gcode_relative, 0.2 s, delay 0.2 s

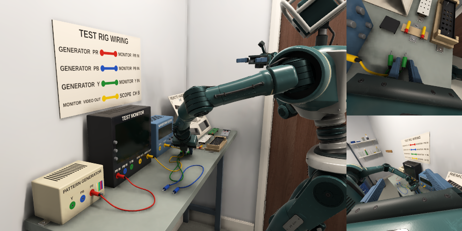R 380 -169 466, 28 96 -7, 96 -28 0, 110. L 538 116 16, 25 -60 -76, -92 -38 0, 22. Base. Camera -154 1065 427, 63 -75 -19, -77 -64 1

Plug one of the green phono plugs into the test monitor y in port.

T2 G91 G1 X-1.0 Y-0.3 Z0.0 A0.0 B0.0 C0.0 S0.1
